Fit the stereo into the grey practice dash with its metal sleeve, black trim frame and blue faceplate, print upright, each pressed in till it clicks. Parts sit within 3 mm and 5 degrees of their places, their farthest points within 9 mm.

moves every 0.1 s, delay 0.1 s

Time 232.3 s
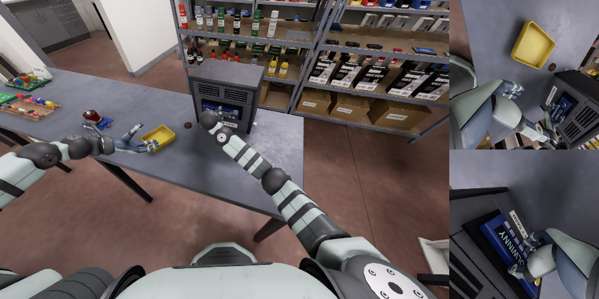C553 R493607390510503599502600497038t513514604i518565605m504565606r489562602e539605302 L425600347579487560489401492081t512510603i518411604m503410605r489410602e373566247

R502499501
hold
hold
hold
hold
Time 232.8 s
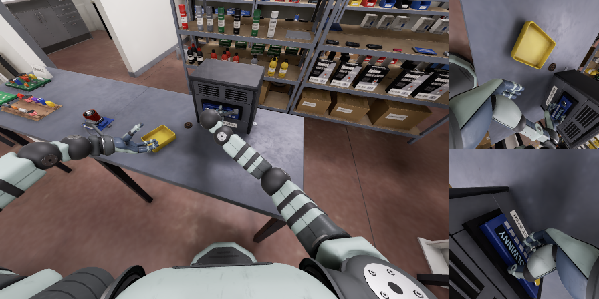C553 R493607391510503599502600497038t513514604i518565605m504565606r489562602e538605302 L425600347579487560489401492081t512510603i518411604m503410605r489410602e373566248

hold
hold
hold
hold
hold
hold
Rt505539485
hold
hold
hold
hold
hold
hold
hold
hold
hold
hold
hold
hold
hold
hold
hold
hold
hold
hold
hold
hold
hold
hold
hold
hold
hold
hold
Rt503539485m499485495r501496500
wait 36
Rt502539485i498476494m501485496
hold
hold
hold
hold
hold
hold
hold
hold
hold
hold
hold
hold
hold
hold
hold
R503498504 Lt500494501i500507501m500504500r500504500
R504498508501500499500 Lm500505500r500505500
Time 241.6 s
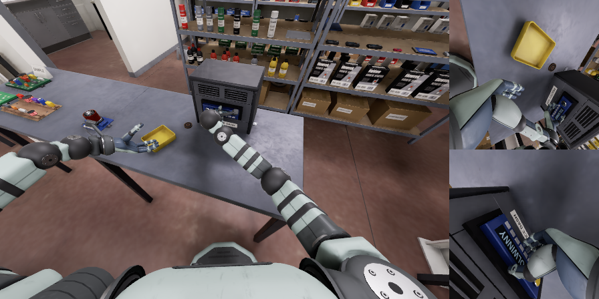C553 R493607391510503599503600496038t512514604i516565606m503565606r490562602e538605302 L425600347579487560489401492081t512510603i518411604m503410605r489410602e373566248

R505498511 Lt500495501m500505500
R506498514t504538485i501476493m500486496r500494499 Lt500495501i500502500m500501500r500504500
R506499515 Lt500499500i500499500m500502500
R507499517 Li500499500m500502500
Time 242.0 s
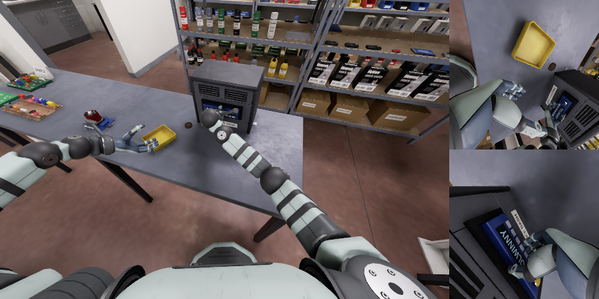C552 R494607394509503600504600496038t513514604i517565605m503565606r490562602e538605304 L425600348579486560489401491074t512503605i518418605m503415605r490416602e373566250

hold
hold
hold
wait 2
L502502505
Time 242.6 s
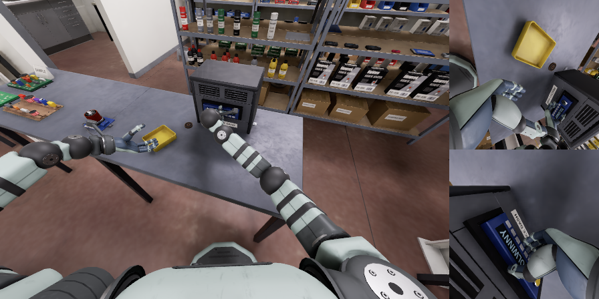C552 R494608394509503600504600496038t513514604i518565605m503565605r489562602e537605305 L425600349579486560489401491074t513504604i518417605m503417605r490417602e373566250

L502503507
L502503508
hold
hold
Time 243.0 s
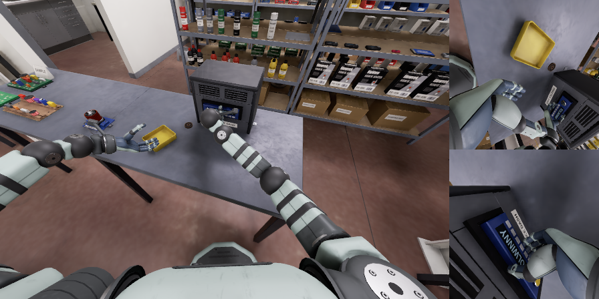C552 R494608394509503600504600496038t513514604i518565605m503565605r489562602e537605305 L425600350579486560489401491074t512504604i518417605m503417605r490417602e374566251

Rt503537487i499477494m501487496r500495499 L502502504
R506499513t501519496i500489498m500494498r500498500
R504499508t501500500i501500500m499500500r500500501
R503499504500500500500t500499500i500501500m500500501r500501500
R502499502m500500501
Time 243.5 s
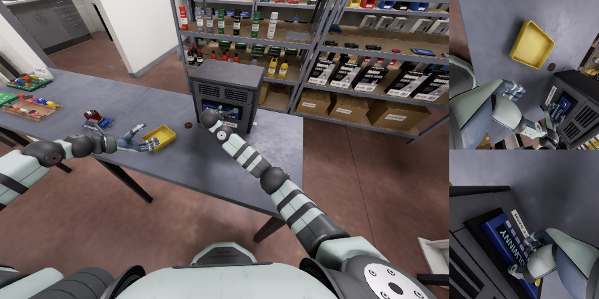C552 R493608393509503600504600497040t513513604i518566605m503566605r489563602e538605304 L425601350579486560489401491074t512504604i518417605m503417605r490417602e374566251

R502498501t500499500i500501500m500501500r500501500
Rt500499500i500501500r500502500
Rt500495500i500505500m500505499r500506500
R502499500t499490500i500509500m500508499r500511500
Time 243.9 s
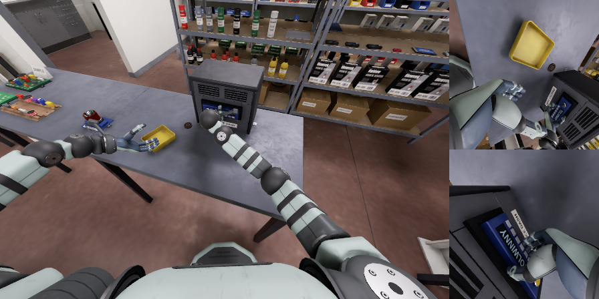C553 R493607392509503600504600497043t514512604i518568605m503567606r489564602e538605303 L425601349579487560489401492074t512504604i518417605m503417605r490417602e373566249

R499499491t499486500i500514500m500510500r500513500
R496497481t499485500i500510500m500508500
R494492479503503500500t500494500i500503500m501504500r500504500
R494487483507506500500t500501500i500498500m501500500
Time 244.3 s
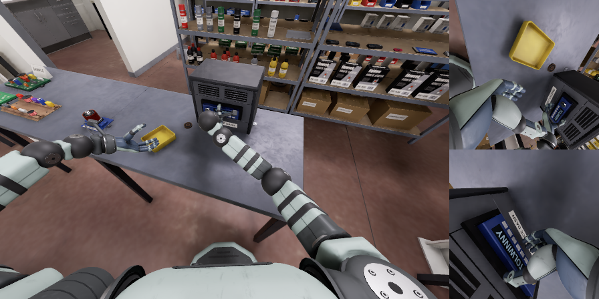C553 R492607388509503600504600497067t513499604i518581605m503577605r489577602e539606302 L425601349579487560489401492074t512504604i518417605m503417605r490417602e373566249

R496483491509508500500t500504500i500497500
R498482498509508500500m500499500
R500484502508506499500
R501488505506505499500i500499500
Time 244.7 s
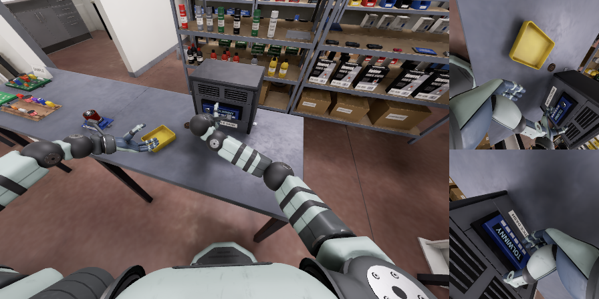C553 R490600384520491598504600508065t513500604i518579605m504578605r489578602e539600305 L425601349579486560489401492074t512504604i518417605m503417605r490417602e373566249

R504493508503503500500
R505497510
R505499511
R505499511
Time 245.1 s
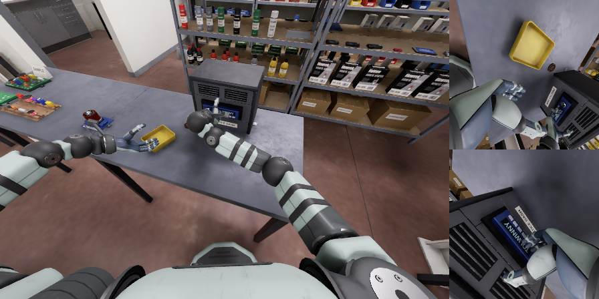C553 R491597387524486596506599513064t513501604i518578605m504578605r489578602e538596306 L425601349579487560489401492074t512504604i518417605m503417605r490417602e373566249

R507500514
R508501517
R508501517
R508501516i498498501
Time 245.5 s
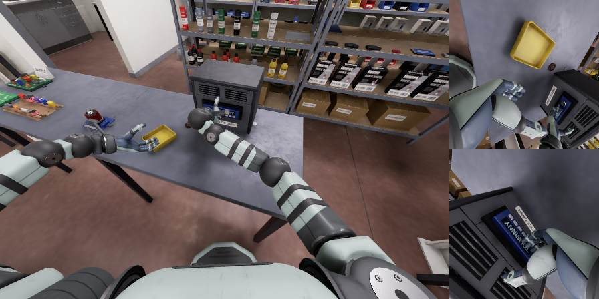C552 R491597390524488596505599511065t513501604i519579605m504578605r489578602e536596308 L425600350579486560489401491074t512504604i518417605m503417605r490417602e374566252

hold
hold
R505502505t500498500i498499501m499502500r500502500
R503502494t500495500i497504501m499506500r500505500
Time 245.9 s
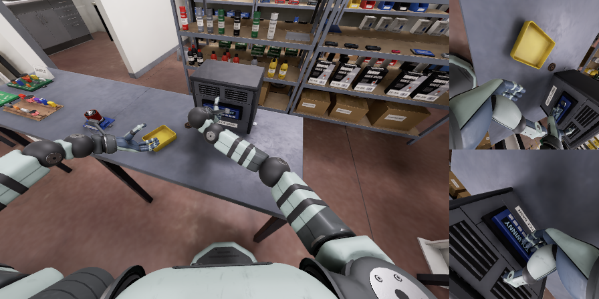C552 R492597391524489596505599510065t513501604i519579605m504578605r489578602e536596308 L426600350579486560489401491074t512504604i518417605m503417605r490417602e374566252

R500502477502498500500t500492500i498507500m499510500r500507500 L501501502500500500500
R500500460500495501500t500491499i499512497m500510500r500509500
R505499452497492501500i501507498r500507500
R512500453495491502500i502503499
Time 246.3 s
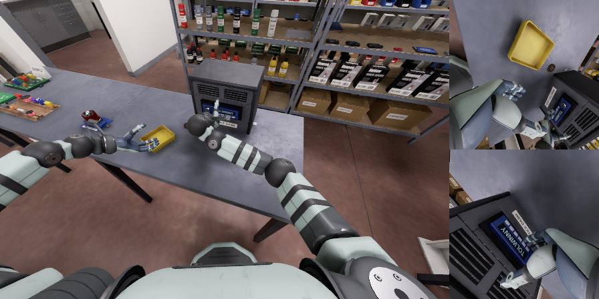C553 R491598379521489597504599510081t512493604i516586605m503587605r489586602e542598305 L425601348579487560489401492074t512504604i518417605m503417605r490417602e373566248

R517502463495491502500
R520503472495492502500
R519503481496494501500
R516502486497496501500
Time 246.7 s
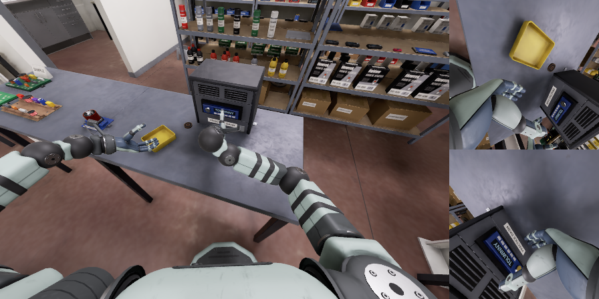C553 R497599364508497600501600503081t512490603i518589604m503590605r489590602e554607303 L425601349579486560489401491074t512504604i518417605m503417605r490417602e373566249

R510500491e506510493
hold
L501499499
hold
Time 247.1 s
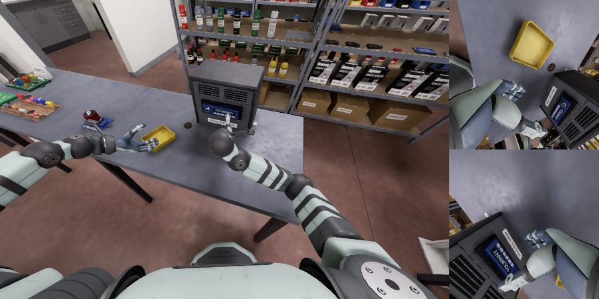C553 R500600360505500600500600500081t512490603i518589604m503590605r489590602e557611300 L425601349579486560489401491074t512504604i518417605m503417605r490417602e373566249

hold
hold
hold
hold
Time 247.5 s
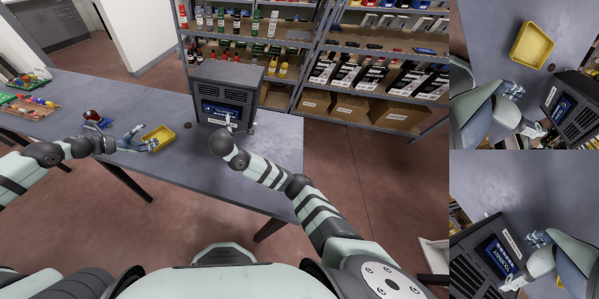C553 R500600360505500600500600500081t512490603i518589604m503590605r489590602e557611300 L425601349579486560489401492074t512504604i518417605m503417605r490417602e373566249

hold
hold
hold
hold
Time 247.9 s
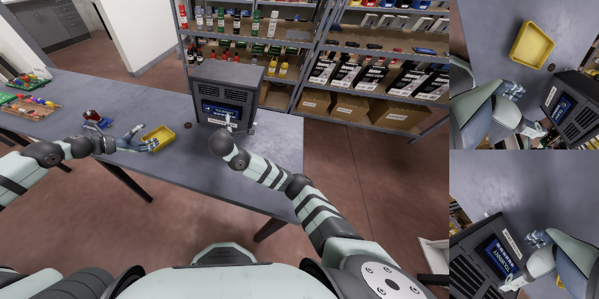C553 R501600360505500600500600500081t512490603i518589604m503590605r489590602e557611300 L425601349579486560489401492074t512504604i518417605m503417605r490417602e373566249

hold
hold
hold
hold
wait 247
done
